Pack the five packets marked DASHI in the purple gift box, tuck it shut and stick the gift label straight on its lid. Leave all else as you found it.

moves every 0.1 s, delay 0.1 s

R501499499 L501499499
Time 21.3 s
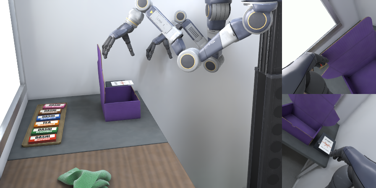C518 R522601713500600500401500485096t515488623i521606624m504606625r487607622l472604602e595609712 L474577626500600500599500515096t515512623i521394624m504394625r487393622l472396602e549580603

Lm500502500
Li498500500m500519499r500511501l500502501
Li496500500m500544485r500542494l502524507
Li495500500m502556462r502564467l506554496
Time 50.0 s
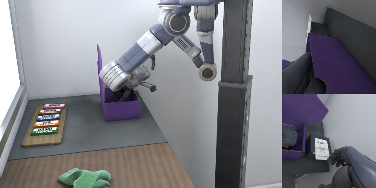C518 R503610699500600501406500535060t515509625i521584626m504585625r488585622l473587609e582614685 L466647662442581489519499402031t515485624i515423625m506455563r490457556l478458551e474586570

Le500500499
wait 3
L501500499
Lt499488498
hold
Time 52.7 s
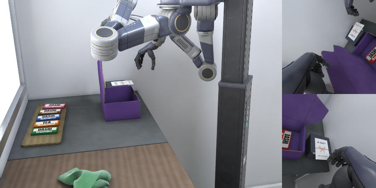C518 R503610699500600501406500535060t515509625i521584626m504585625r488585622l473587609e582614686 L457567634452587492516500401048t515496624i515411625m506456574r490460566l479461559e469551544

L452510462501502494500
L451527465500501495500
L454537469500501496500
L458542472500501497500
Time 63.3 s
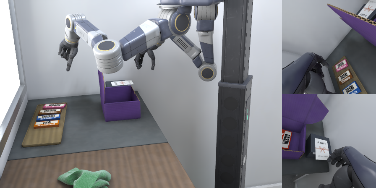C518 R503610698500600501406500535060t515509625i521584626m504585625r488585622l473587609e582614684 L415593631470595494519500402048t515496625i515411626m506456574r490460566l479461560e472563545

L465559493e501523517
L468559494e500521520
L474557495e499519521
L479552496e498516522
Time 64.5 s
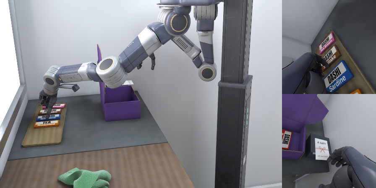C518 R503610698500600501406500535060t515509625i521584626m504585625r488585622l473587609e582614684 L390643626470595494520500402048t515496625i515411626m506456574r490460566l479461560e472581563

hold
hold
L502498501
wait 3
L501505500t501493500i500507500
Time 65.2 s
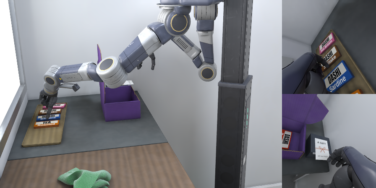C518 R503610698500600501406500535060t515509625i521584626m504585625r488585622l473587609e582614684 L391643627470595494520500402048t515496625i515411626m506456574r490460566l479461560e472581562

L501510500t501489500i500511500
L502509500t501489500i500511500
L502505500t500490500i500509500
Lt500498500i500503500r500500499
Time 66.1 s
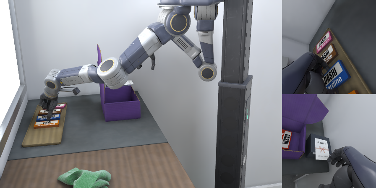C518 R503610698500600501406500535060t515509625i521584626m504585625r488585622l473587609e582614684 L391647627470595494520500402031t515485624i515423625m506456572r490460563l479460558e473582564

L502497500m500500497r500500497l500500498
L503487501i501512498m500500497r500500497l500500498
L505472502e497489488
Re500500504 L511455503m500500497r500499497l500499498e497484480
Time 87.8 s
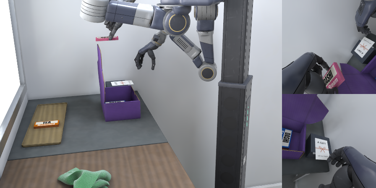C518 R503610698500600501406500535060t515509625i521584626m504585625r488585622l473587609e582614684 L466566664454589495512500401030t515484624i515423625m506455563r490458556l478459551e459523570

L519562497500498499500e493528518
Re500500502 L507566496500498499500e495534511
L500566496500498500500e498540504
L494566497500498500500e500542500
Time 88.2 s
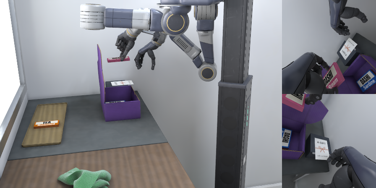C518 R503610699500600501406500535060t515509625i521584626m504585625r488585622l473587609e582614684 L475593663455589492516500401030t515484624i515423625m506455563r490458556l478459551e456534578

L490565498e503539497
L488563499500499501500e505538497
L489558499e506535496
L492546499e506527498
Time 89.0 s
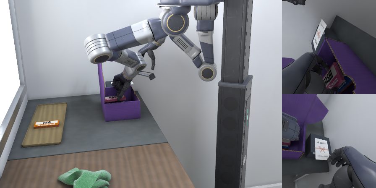C518 R503610699500600501406500535060t515509625i521584626m504585625r488585622l473587609e582614683 L469639662455589491519500402030t515484624i515423625m506455563r490458556l478459551e460562578

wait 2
L501499500
Lt501491499i501509499
L501499500t500497500i500503500
L501498500t500501500i500499500
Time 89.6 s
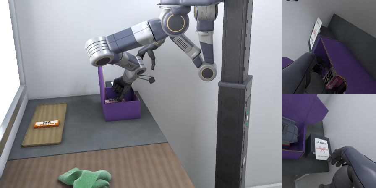C518 R503610699500600501406500535060t515509625i521584626m504585625r488585622l473587609e582614685 L469642662455589491519500402030t515484624i515423625m506455563r490458556l478459551e460564578

L501497500t500502500i500498500
L501496500t500503500i500497500
L501491500t500504500i500496500
L501484499t500505500i500496500m500501505r500500503l500500503
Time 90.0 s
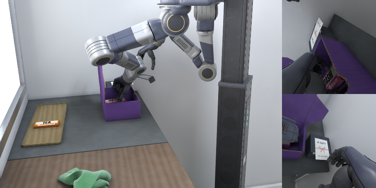C518 R503610699500600501406500535060t515509625i521584626m504585625r488585622l473587609e582614685 L469641662455589491519500402034t515486624i515420625m506455563r490458556l478459551e460563578

L502474498t500503500m500502507r500501504l500501503
L503465498m500502508r500500505l501502506e494477498
Re500500501 L506460496m500500506r500500504l500501504e494473498
L509461495m500499504r500500504l500500503e495476497
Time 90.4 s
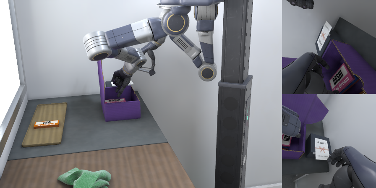C518 R503610699500600501406500535060t515509625i521584626m504585625r488585622l473587609e582614684 L469630661455589491519500402039t515490624i515416625m506457569r490458560l478460554e458557576

L508470495m500499503l500500502e497482497
Re500500504 L505479496r500500502e498487498
L503489498r500500502e499494499
Lr500501501l500500501e499498499
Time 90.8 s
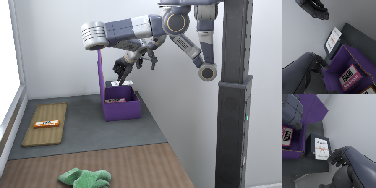C518 R503610699500600501406500535060t515509625i521584626m504585625r488585622l473587609e582614684 L472616660455589491519500402039t515491624i515416625m506457574r490458564l478460558e457549575

Lr500501501
Lr500501501
Ll501500501
hold
L501500500l501501501
L501501500
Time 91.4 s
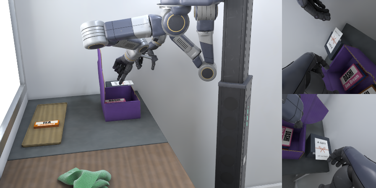C518 R503610699500600501406500535060t515509625i521584626m504585625r488585622l473587609e582614685 L472616659455589491519500402039t515491624i515416625m506457574r490460566l479460559e457548575

hold
hold
hold
B497500502
B487499509
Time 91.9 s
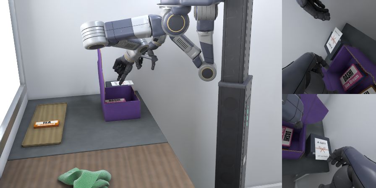C518 R503610699500600501406500535060t515509625i521584626m504585625r488585622l473587609e582614685 L472616659455589491519500402039t515491624i515416625m506457574r490460566l479461560e457548575

B474497519
B461495528
B451493535
B444492541
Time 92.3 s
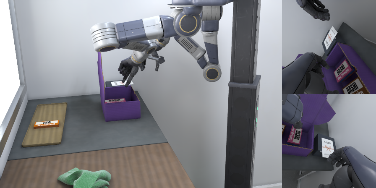C518 R510610690500600501404500529060t515509625i521584626m504585625r488585622l473587609e589614681 L482616649456589488525500403039t515491624i515416625m506457574r490460566l479461560e469548566

B441491544
B440491544
B443492542
L499500501 B449493538
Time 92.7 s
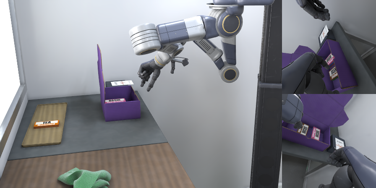C518 R528610673500600501401499516060t515509625i521584626m504585625r488585622l473587609e606614676 L506616629458589482538500407039t515491624i515416625m506457574r490460566l479461560e503548546

B458494532
B468496524
B481498514
hold
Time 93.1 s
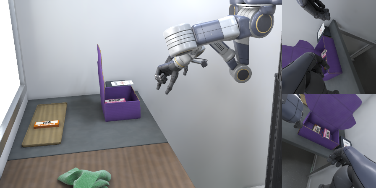C518 R541610664499600501400499507060t515509625i521584626m504585625r488585622l473587609e619614674 L522616618459589479546500411039t515491624i515416625m506457574r490460566l479461560e530548533

hold
B500500500
R500503500e500503500 L500503500e500503500
R504509499e500510500 L504508499e500510500
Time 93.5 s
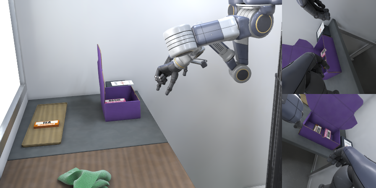C518 R540611664500600501400500506060t515509625i521584626m504585625r488585622l473587609e620614674 L521617618460589478546499411039t515491624i515416625m506457574r490460566l479461560e532548532

R505517499e502518490 L505516499e500518500
R503524500e505521470 L502523500e500523500
R500526500e507520456 L499526500e500525500
R500523500e503519475 L499523500e500522500
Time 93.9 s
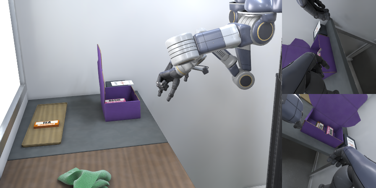C518 R541619664500600500400500506060t515509625i521584626m504585625r488585622l473587609e622621667 L523625617460589479546500411039t515491624i515416625m506457574r490460566l479461560e532556532

R501517500e497521524 L500517500e500518500
R502510501e491518555 L502509500e499512500
L502502501
hold
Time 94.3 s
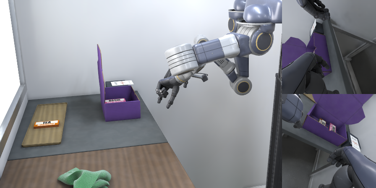C518 R541626664500600501400499506060t515509625i521584626m504585625r488585622l473587609e621629671 L522632617460589479546500411039t515491624i515416625m506457574r490460566l479461560e532564532

hold
hold
R501500499
Lt500501500i500499500m500500501
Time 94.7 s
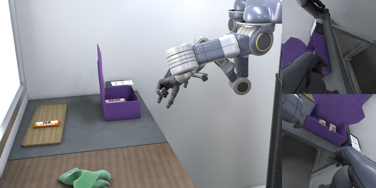C518 R541626664500600501400500506060t515509625i521584626m504585625r488585622l473587609e621629673 L522631617460589479546500411039t515491624i515416625m506457574r490460566l479461560e532564532

Lt500505501i501493501m499499512r500500503l500500501
Lt500513501i504486501m498488533r499499525l501502514
Lt500518499i506482499m498461547r497474550l499490538
Lt500516497m498441537r496442551l494460546
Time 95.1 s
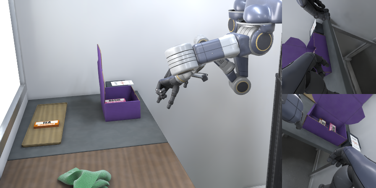C518 R541626664500600501400500506060t515509625i521584626m504585625r488585622l473587609e620629674 L522631617460589478546500411056t515500626i517405627m505453597r490461581l480463568e532564532

Lt500510498i503492498m499449518r498441530l491439530
Lm500475502r500463508l492446506
Lm500490500r501484498l499475496
Lr500490498l501489495
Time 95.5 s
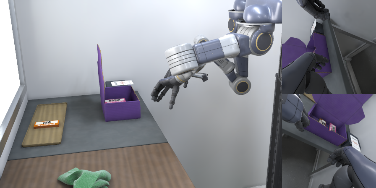C518 R541626664500600501400500506060t515509625i521584626m504585625r488585622l473587609e621629674 L522631617460589479546500411096t515513623i521394624m504397625r487401623l471403606e532564532

R495499500500499502500 L498494501t500492501i500508501m500509500r500506499l501510503
R485497501499496504500 L491485504t500483502i500512502r500511500l500511504
R476497501496492509500 L481473508503495501500i500513500m500511499l500512503
R471499502494486515500 L472461512507487502500t500487500i500511500m500512500r500511500l500510500e497485506
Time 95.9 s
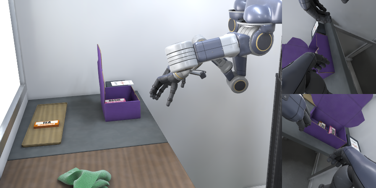C518 R536625664495600499400495502060t515509625i521584626m504585625r488585622l473587609e619629679 L519627618460589479547500412082t515501625i521404626m504405625r487406622l473414610e532562532

R470500502493483519500e509502475 L467455513510482503500t500489500i500510500m500512501r500511500e494487511
R472500502493483521500e505500444 L467455513512478503500t500489499i500512500m500512500r500511500e494493515
R474502503493483522500e500498450 L466456514513476503500t500489500i500511500m500512500r500511500l499507499e493495519
R474503502493483522500e500499481 L465455514513476504500t500490500i500511500m500512500r500512500l500503500e492493523
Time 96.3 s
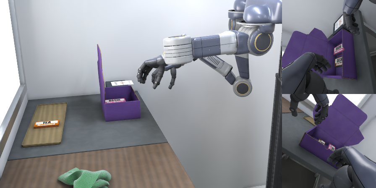C518 R522625664470594484408467479060t515509625i521584626m504585625r488585622l473587609e622630666 L505608625463591482571515431054t515487624i521418626m504418625r488418622l473422609e530557537

R473503504493483522500e500501528 L463454515512477504500t500490500i500512500m500512500r500511500l500504500e492491526
R473504505493482521500e501500554 L462454517512478503500t500492500i500505500m500505500r500506499l500503500e493488528
R472507504492482520500e494495560 L461455517512478503500t500497500i500505500m500504500r500504500l500504500e494487531
R469508504492483520500e482491555 L460455515512478504500i500501500m500501500e496486534
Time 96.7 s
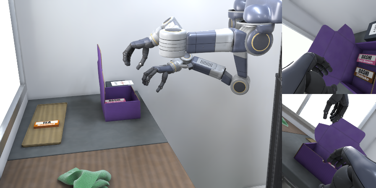C518 R509627664450578464431438462060t515509625i521584626m504585625r488585622l473587609e621629673 L487588631465592486589528464032t515476624i521429626m504430625r488430622l472427609e527552548

R468509503494487517500 L459459513512477504500t501497499i500504499m500503499r500501500e497488537
R473511500497494510500 L457464512513476504500t500498500i500501500m500501500e499490540
R483510498499498504500 L456470511512479504500t500496500i500503500m500501500e502489539
R494505498 L457476510509483504500t500493499i500504500m500502500
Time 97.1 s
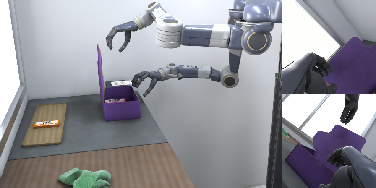C518 R496631665443565450451424458060t515509625i521584626m504585625r488585622l473587609e612625692 L468571638465593491593536503028t515474624i521432625m504432625r488431622l472429609e525547564

L462485508506489503500t500501500i500499500m500499500
L472497504i500498500m500499500
R501499498 L483504500t500504501
L493503498
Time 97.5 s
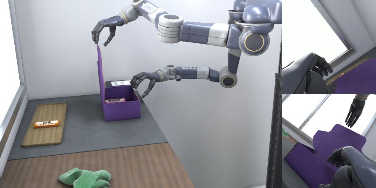C518 R495632665442564450451423458060t515509625i521584626m504585625r488585622l473587609e611625693 L453567642464593493591537518027t515474624i521432625m504432625r487431622l472429609e527545578

L499501498500500501500
hold
hold
hold
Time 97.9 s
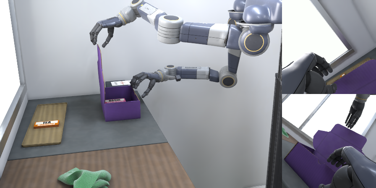C518 R495632665442564450451423458060t515509625i521584626m504585625r488585622l473587609e611625693 L452568642463593493591537518028t515475625i521432625m504432625r487431622l472429609e527545579

hold
R501499498 L501499498
hold
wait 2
R501505499 L500508498501500495500t500494500i500505500m500505500r500505500l500505500
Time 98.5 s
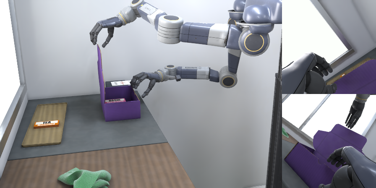C518 R495632665442564450451423458060t515509625i521584626m504585625r488585622l473587609e611625693 L452568642463593493591538518028t515475625i521432625m504432625r487431622l472429609e527545578

R501510499 L500517498502500491500
R501510499 L504518499502500492500t500494500i500505500m500505500r500505500l500505500
R501508499 L510513501501500496500t500495500i500505500m500505500r500505500l500506500
R501504498 L515507501500500501500t500495500i500505500m500505500r500505500l500506500e499502494
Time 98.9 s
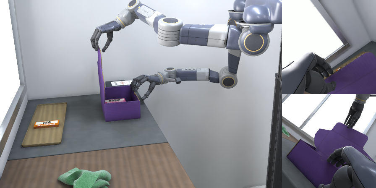C518 R495636665442564450451423458061t515509625i521584626m504586625r488585622l473587609e611625692 L453574642473596495594528518017t515469625i521437625m504437625r488436622l472435610e527548579

Rm500497500 L519504502499500504500t500495500i500505500m500505500r500505500l500506500
L520502502499500506500t500495500i500506500m500505500r500505500l500506500
Rm500496500 L520503503499500506500t500495500i500506500m500505500r500505500l500506500
Rm500495500 L520504503498500507500t500495500i500506500m500506500r500505500l500506500
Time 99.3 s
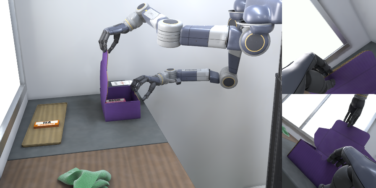C518 R495636665442564450452423458061t515509625i521584626m504587625r488585622l473587609e611626692 L461576643466594494592534518005t515463625i521443626m504443626r487442622l472442610e526549576

L520505502498500508500t500495500i500506500m500506500r500506500l501500500
Rm500494500 L520506502499500508500t500495498i500503499m500501499r500507500l501502499
L519507502499500509500t501488495i499506497m500501498r500502499l501502499
Rm501494500 L519508502498500510500t502481492i499508496m501503497r501504498l500501499e500503502
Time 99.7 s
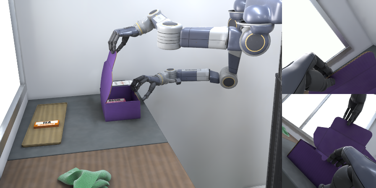C518 R495636665442564450452423458061t515509625i521584626m504586625r488585622l473587609e611626692 L469578645455589492587546517000t515461625i521447626m504446626r487447623l473445609e526551575

Rm501494500 L519508503498499510500r501505498e501501507
Rm501494500 L519509502497499512500i499509496m501504498r501504498l500501500
Rm500494500 L518511502497500515500l500501500
Rm500493500 L516514502497500518500r501505498
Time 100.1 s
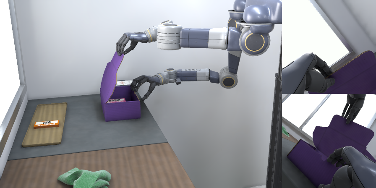C518 R495636665442564449452423458061t515509625i521584626m504586625r488585622l473587609e611626692 L477581646440579488577562514000t515460624i521447625m505446625r487446622l472445609e526552577

L513516501497499520500r501504498
R500502499 L507519500496499522500
L499522499496499523500e505516515
Rm501493499 L491522497496500521500
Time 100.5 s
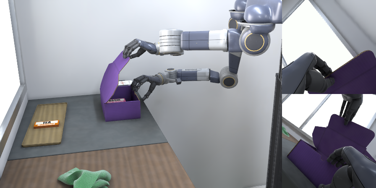C518 R495636665442564450452423458060t515509625i521584626m504585626r488585622l473587609e610625692 L481586647418555484554584510000t515459624i520447625m505446625r488446622l472444609e527558582

L485521496496500519500
L482520495497499516500
Rm500492499 L483517496498499514500
L485514496498500512500t502484494r500503499
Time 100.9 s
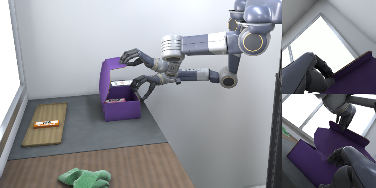C518 R495636665442564449452423458060t515509625i521584626m504585625r488585622l473587609e610625692 L476593646406529482528596505000t515459624i520446625m505446625r488446622l473446609e530565588

L487512496498501509500
L491508497499500505500
hold
hold
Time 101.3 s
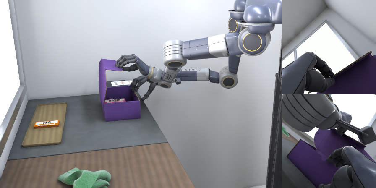C518 R495636665442564449452423458060t515509625i521584626m504585625r488585622l473587609e610625692 L472596645403516481516599503000t515460624i520446625m505446625r487447622l473446609e532571590

hold
R500500499500500500500
hold
hold
hold
